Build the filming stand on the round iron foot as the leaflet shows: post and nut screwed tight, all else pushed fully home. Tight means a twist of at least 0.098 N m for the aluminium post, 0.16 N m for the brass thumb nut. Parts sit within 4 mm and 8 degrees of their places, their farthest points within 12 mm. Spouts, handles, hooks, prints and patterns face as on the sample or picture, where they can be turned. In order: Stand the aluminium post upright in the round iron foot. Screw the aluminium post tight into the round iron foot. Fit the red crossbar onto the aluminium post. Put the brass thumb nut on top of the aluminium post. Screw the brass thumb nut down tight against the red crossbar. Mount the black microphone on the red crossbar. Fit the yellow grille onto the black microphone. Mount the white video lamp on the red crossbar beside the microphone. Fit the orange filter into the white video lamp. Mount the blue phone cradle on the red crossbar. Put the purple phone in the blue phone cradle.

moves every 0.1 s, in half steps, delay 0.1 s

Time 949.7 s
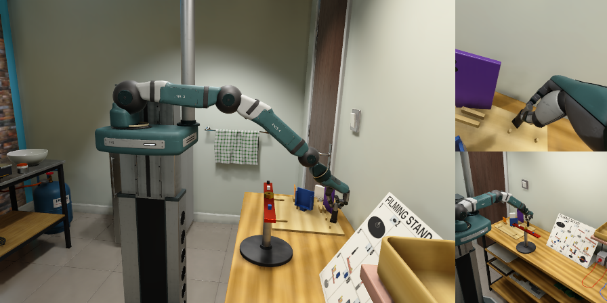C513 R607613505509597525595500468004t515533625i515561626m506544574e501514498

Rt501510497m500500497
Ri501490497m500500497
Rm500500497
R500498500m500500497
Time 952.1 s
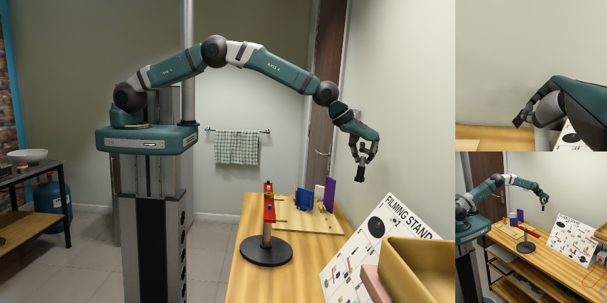C513 R605557457514597522584500445003t515534624i516560625m507544564e490478479

R466500376500518500500
R462500378500518500500
R458500377500518500500
R454500379500518500500
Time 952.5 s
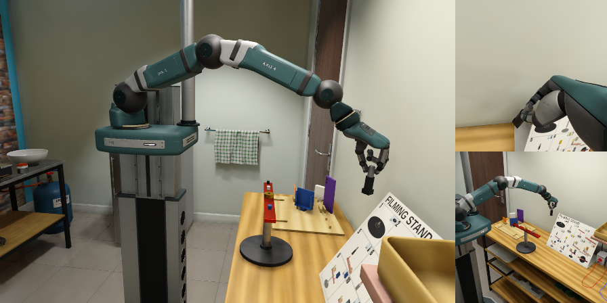C513 R598557431517597520575500434003t515534624i516560625m507544564e487479468

R450502381500518500500
R446502383500518500500
R442502385498518499500
R439500388498518499500
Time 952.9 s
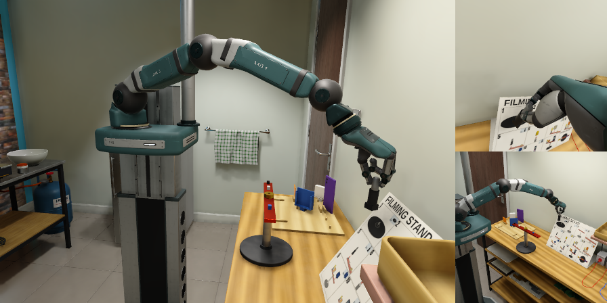C513 R587557403520597517564500423003t515534624i516560625m507544564e482481456

R434500392500518500500
R430500391500518500500
R426502393500518500500
R423502396500518500500
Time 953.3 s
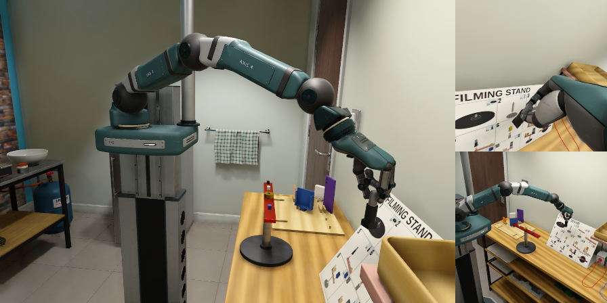C513 R575558382522597514555500416003t515534624i516560625m507544564e478482449

R420500401500518500500
R416502403500518500500
R412502405500518500500
R410500406499518502500
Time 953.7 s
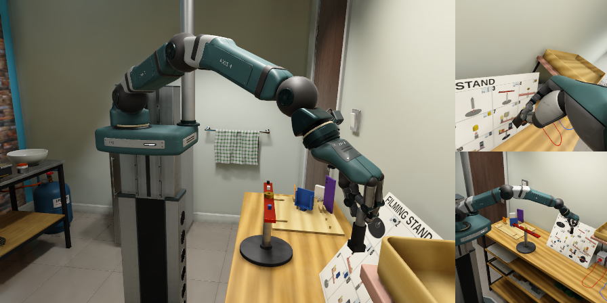C513 R558558361523597511543500410003t515534624i516560625m507544564e471484440

R407500411499518502500
R404502414500518500500
R402500417498518499500
R401500422498516499500
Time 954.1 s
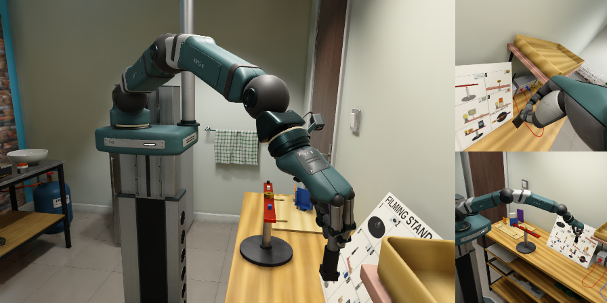C513 R537558340525597508528500404003t515534624i516560625m507544564e461486431

R409502435500516500500
R423502449500512500500
R453498469500506500500
R483498487500502500500
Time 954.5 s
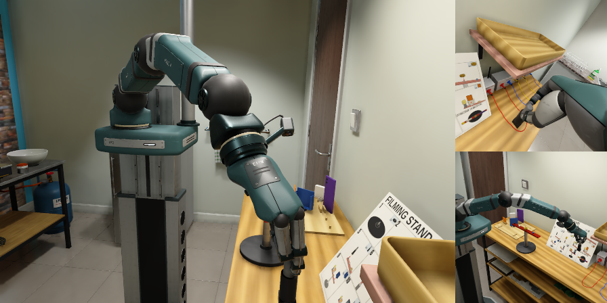C513 R519559327525597505518500402003t515534624i516560625m507544564e455487427

hold
hold
hold
R499500502500500500500
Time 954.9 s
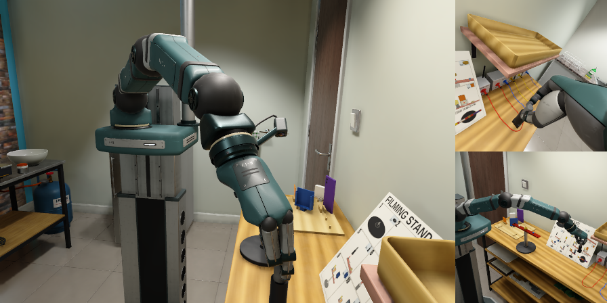C513 R518559326525597504518500402003t515534624i516560625m507544564e455487427

B498500500
B494500500
B487500500
B479500500
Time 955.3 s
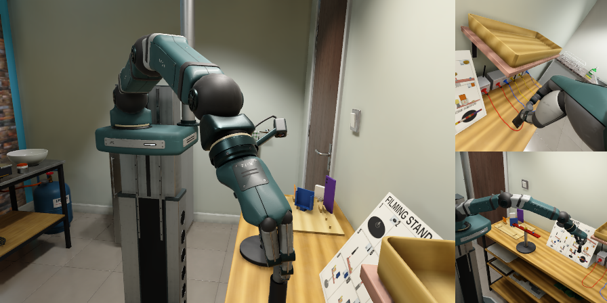C513 R518559327525597505518500402003t515534624i516560625m507544564e455487428

B472500500
B465500500
B459500500
R499498502 B453500500
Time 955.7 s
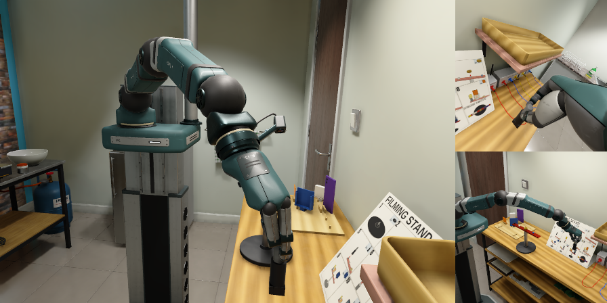C513 R520559339525597505518500402003t515534624i516560625m507544564e456487439

B448500500
B443500500
Rt500510497m500501499 B438500500
B435500500
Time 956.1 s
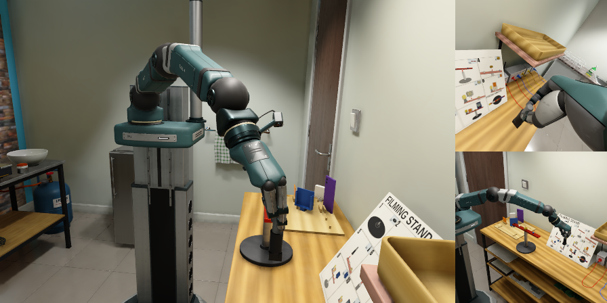C513 R523559360525597505518500402003t515534624i516560625m507544564e459487461

B432500501
B430500501
B427500501
B426500500
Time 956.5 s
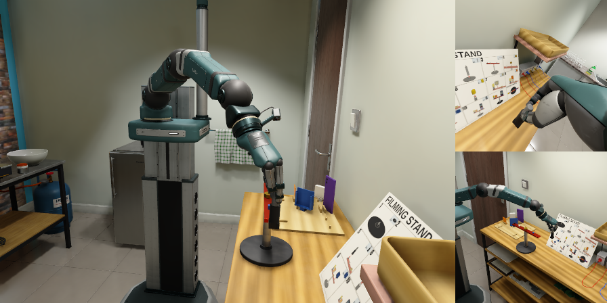C513 R528559393525597505518500402003t515534624i516560625m507545563e464487497

B427500501
B427500501
B429500501
B431500500
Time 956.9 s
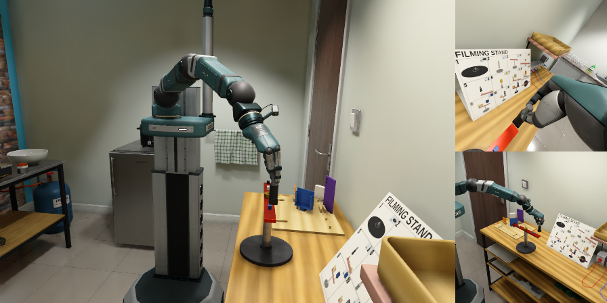C513 R531559421525597505518500402003t515534624i516560625m507545563e467487521

B433500500
B436500500
B441500501
B445500501
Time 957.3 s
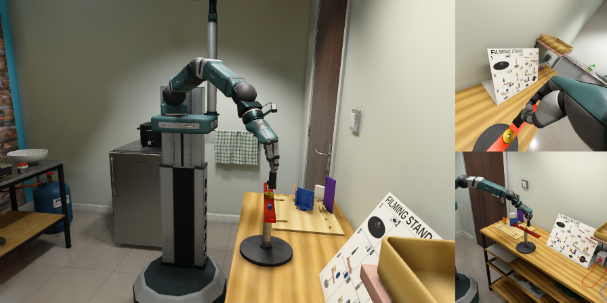C513 R535559450525597505518500402003t515534624i516560625m507545563e471487550

B450500501
B456500500
B462500500
B469500500
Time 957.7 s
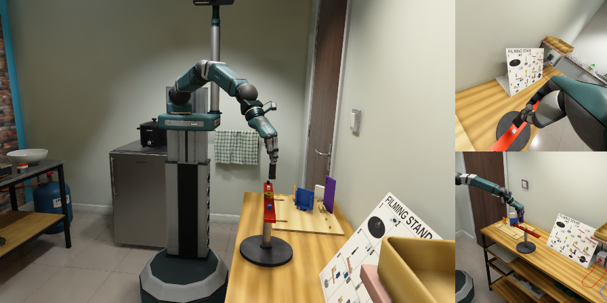C513 R538559472525597505519500402003t515534624i516560625m507545563e474487572

B476500500
B483500500
B489500500
hold
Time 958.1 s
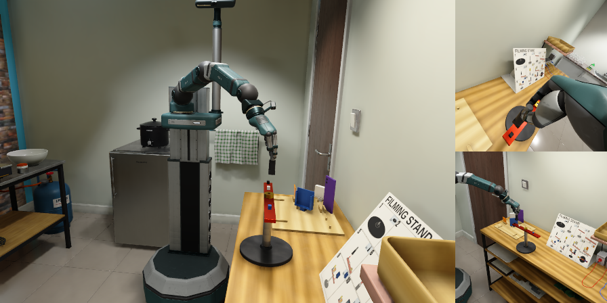C513 R539559483525597505519500402003t515534624i516560625m507545563e475487582

hold
hold
hold
hold
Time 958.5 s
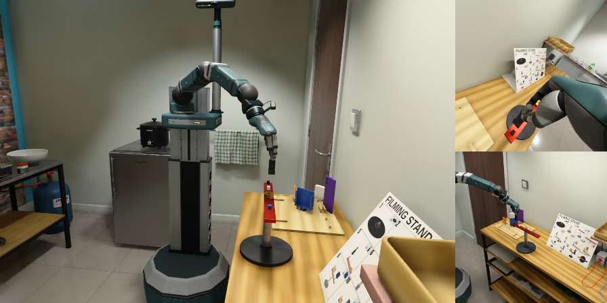C513 R540559483525597505519500402003t515534624i516560625m507545563e475487584

hold
hold
R492520514496498499500
R485536529493498500500
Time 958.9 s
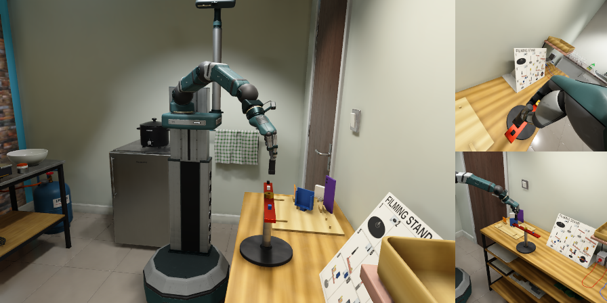C513 R540559484525597505519500402003t515534624i516560625m507545563e475487584

R488526526494498498500
R494510511
hold
R501500498502500501500
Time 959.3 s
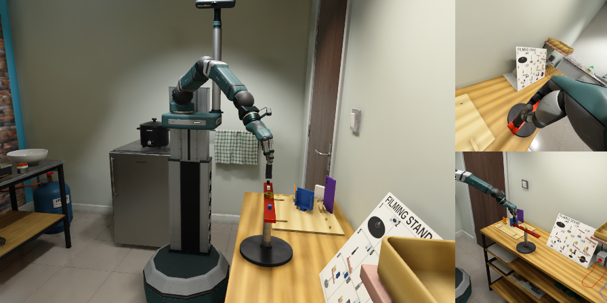C513 R538564488526596501520496402003t515534624i516560625m507545563e474481586

R500498500
hold
Rt502510497
hold
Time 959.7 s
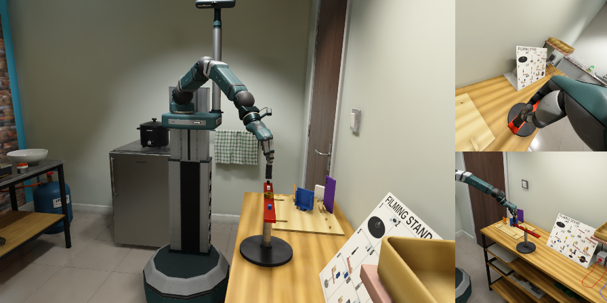C513 R538564488526597502520497402003t515534624i516560625m507545563e474482585

hold
R498508499498500499500
R500516497
R500520497
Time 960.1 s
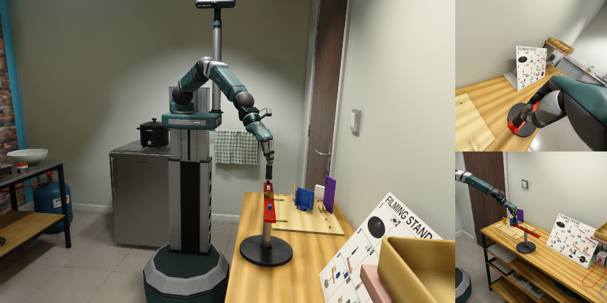C513 R538565488526597501520496402003t515534624i516560625m507545563e474482585

R498516499
R499510502
hold
R500500500
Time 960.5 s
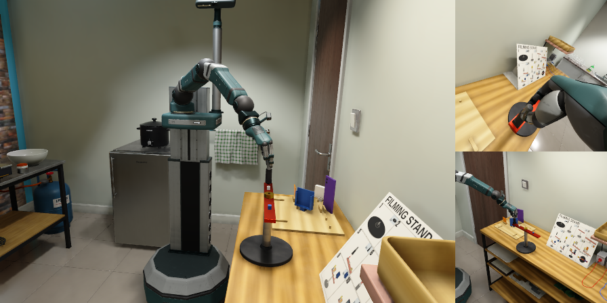C513 R538568487526597501520496402003t515534624i516560625m507545563e475484585

hold
Rt501512496i502488496
R500506500t502519493i503481493
R500514500t503521492i504480492
R500518500i504479492
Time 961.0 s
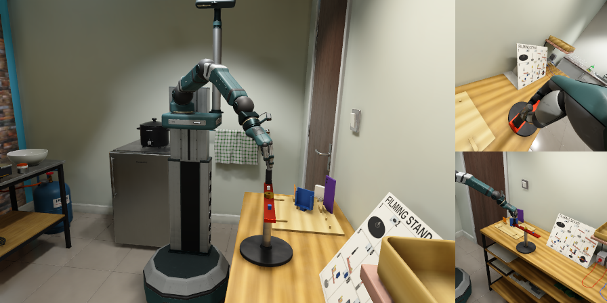C513 R538569487526597501520496402003t515535624i516560625m507545563e475484584

R499520502
R500524500t501520492i502479491
R500530500
hold
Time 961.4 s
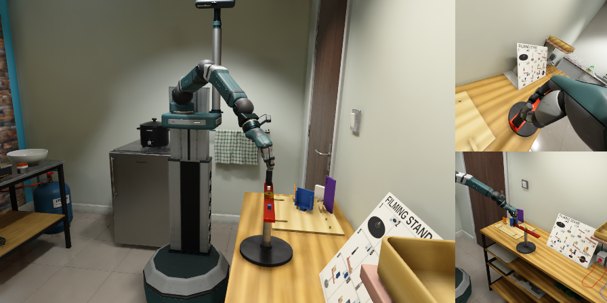C513 R538570487527596500520495402002t517535624i519559625m507545563e475486584

R500528500
R501528498502500501500
hold
R500524500
R500510500
R502496501
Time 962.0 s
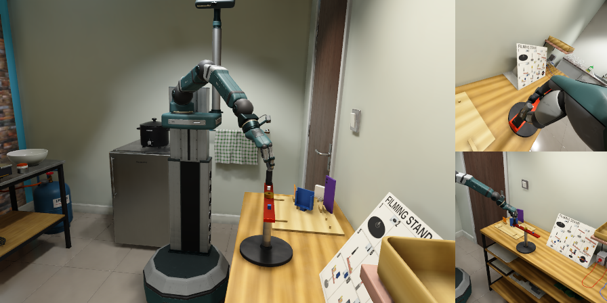C513 R538570487527596500520494402002t517535624i519559625m507545563e475486584

R502496501
hold
hold
R502496501
hold
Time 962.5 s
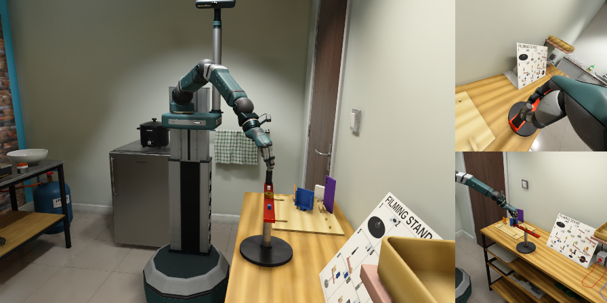C513 R538570487526596501520496402003t517535624i519559625m507545563e475485584

hold
R502498501t501516495i500484494
Rt500506498i499495498
R502500501t500499500i500501500
R500498500t500497500i501503500
R500488500t500495500i501504500
R500474500t499490500i499510500m500499505
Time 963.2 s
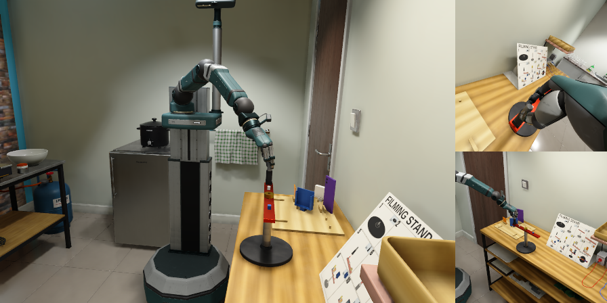C513 R538569487526596501520495402006t516532624i519561625m507545563e475485584

R499460502t499492500i497508500m500498507
R499452502m500498507
R500468500i498501500m500500506
R500488500m500500504
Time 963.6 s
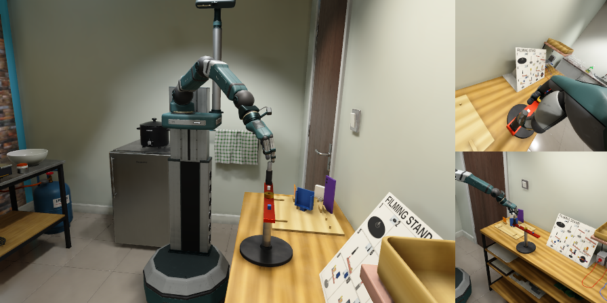C513 R538562487527596501520495402018t515524624i517570625m507543569e474481586

Ri499500500m500500503
hold
hold
B506500500
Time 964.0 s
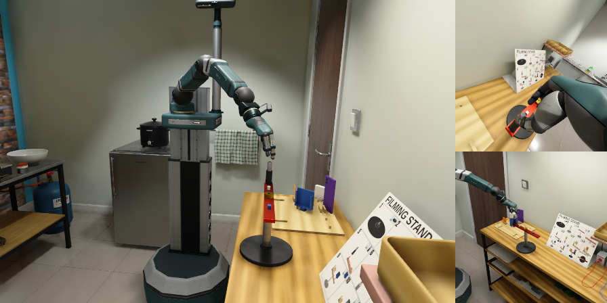C513 R538560487526596501520495402019t515523624i515570625m507543574e474480586

B516500500
B528500501
B538500501
B547500501
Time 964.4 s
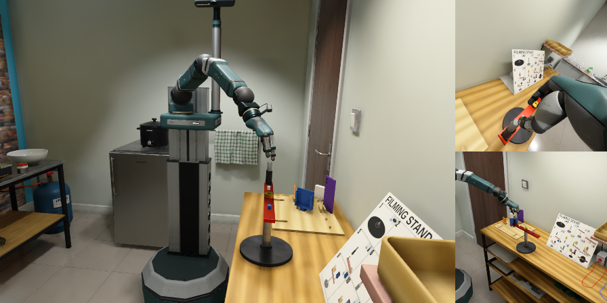C513 R537560477526596501520495402019t515523624i515570625m507543574e473480575

B555500502
B561500502
B565500502
B567500502
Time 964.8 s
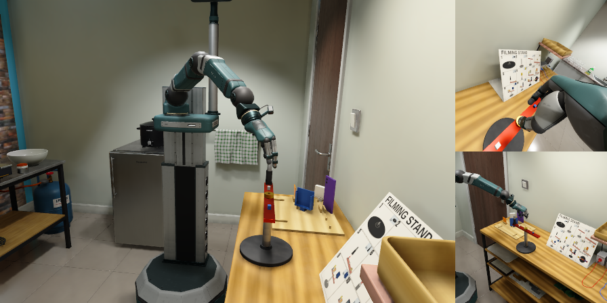C513 R535560456526596501520495402019t515523624i515570625m507543574e471480557

B567500502
B564500502
B561500501
B555500501
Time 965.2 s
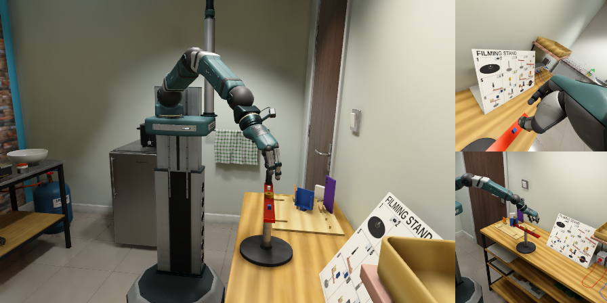C513 R532560428526596501521495402019t515523624i515570625m507543574e468480529

B547500501
B538500501
B528500501
B516500501
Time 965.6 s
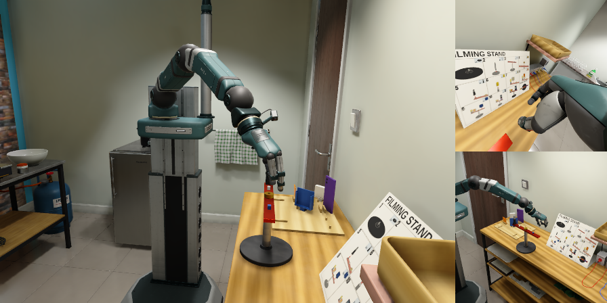C513 R531560409526596501521496402019t515523624i515570625m507543574e466480509

hold
hold
hold
hold
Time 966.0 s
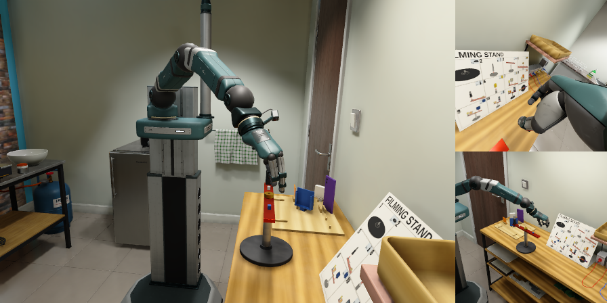C513 R531560408526596501521495402019t515523624i515570625m507543574e466480505

hold
hold
hold
Ri500501500
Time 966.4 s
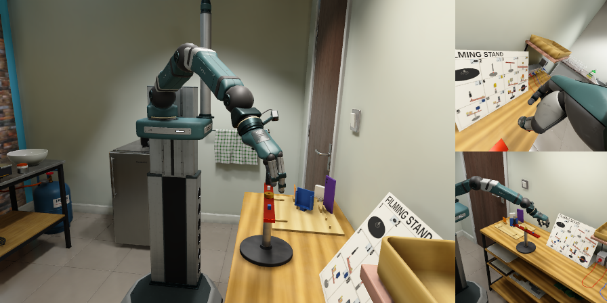C513 R531560407526596501521495402019t515523624i515570625m507543574e465480505

Rt500495502i500507502m499500507
Rt499483502i501518502m498505525
Rt500473500i504527500m498529544
Rt500472497i506524498m501551541
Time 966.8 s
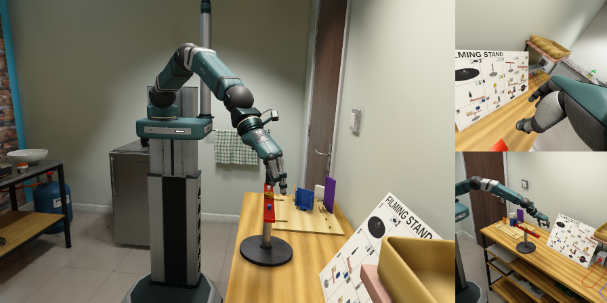C513 R531560407526596501521495402037t515512626i517584628m504544592e465480505

Rt501481497i503514497m504554524
Ri504508498m500533506
Rt500496499m500518500
hold
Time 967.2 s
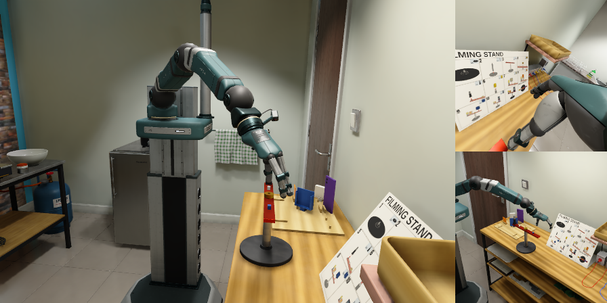C513 R531560407526596501521495402096t515489623i523603625m507600626e465480505

R504500505500498500500t500510502i501494501m500493500
R523506525498492503500t500517502i500488501m500488500
R548512552498482506500i500489500m500488500
R569518575496474509500t500511500m500488500
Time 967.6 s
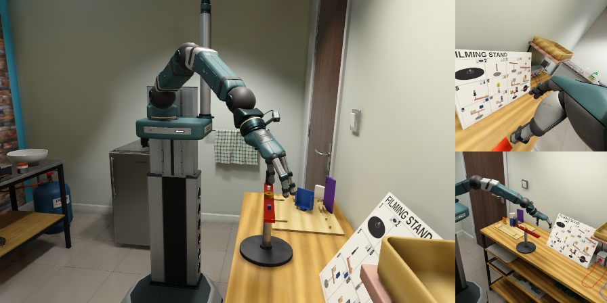C513 R534561411525597502526495403080t515500625i523594627m506595625e466479506

R576520588496470509500t500509499i500493499m500488500
R577522597494470508500t500503500i500491500m500495500
R575522600494470508500t500504500i500495500m500496500
R571522605493468510500t500499500i500501500m500499500
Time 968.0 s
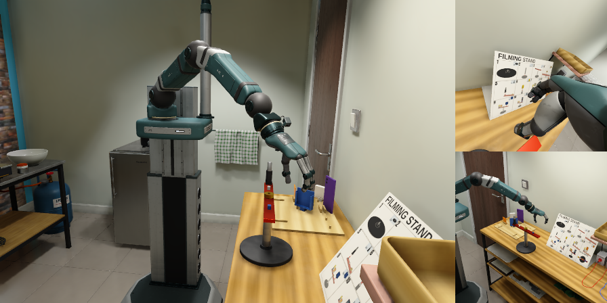C513 R549566429518598502546493411061t515509625i523585625m506585625e473476512

R567524607493468510500t500504500i501500500m500497500
R563524609493468510500t500501500i500497500m500499500
R561522612493468510500t500503500i500497500m500498500
R557522614493468510500t499500500i500498500m500500499
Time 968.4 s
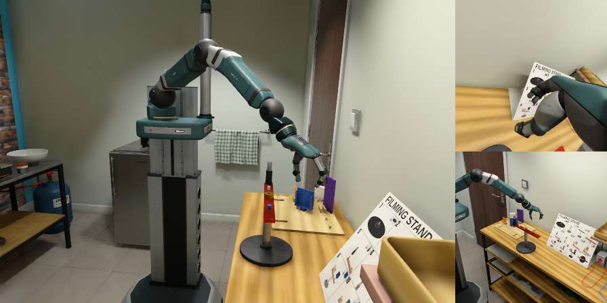C513 R564572455510600499569493428056t515511625i524583625m506582626e482473522

R553524616494468508500i500499500
R549524618492468507500t500499500m500501500
R544524620491466508500
R538524622491466508500
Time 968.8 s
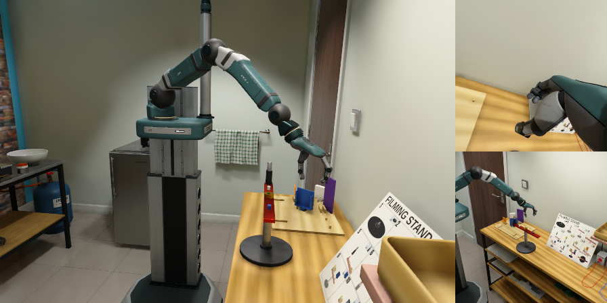C513 R573576476505600495583493444056t515511625i524583625m506582625e486472529

R532524623490466507500
R526524623491466506500
R524526624491466506500
R520526626490464507500
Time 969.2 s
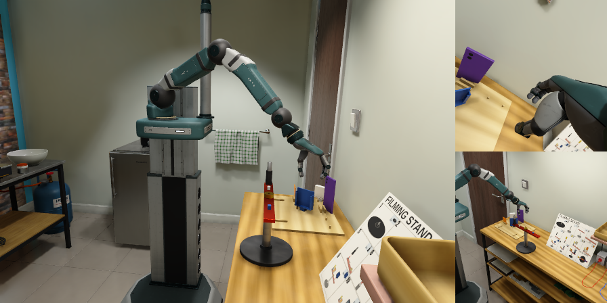C513 R580582504502599488596495471056t515511625i524583625m506583625e492470542

R514526627490464507500
R508526627489464504500
R504528626489464504500
R505534622489464504500
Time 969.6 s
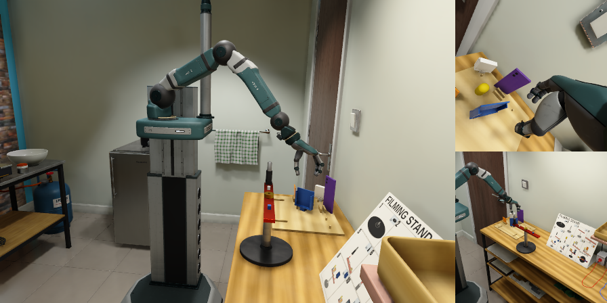C513 R582587527502598481600497495056t515511625i524583625m506583625e495470550

R511548611489466504500
R532570580493476502500
R553586543497486500500
R559588515
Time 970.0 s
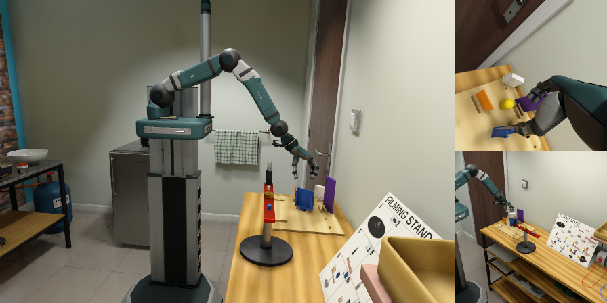C513 R587599546504597475599500516056t515511625i524582625m506583625e501476559

R552572502500498500500
R530540500
R510512500
hold
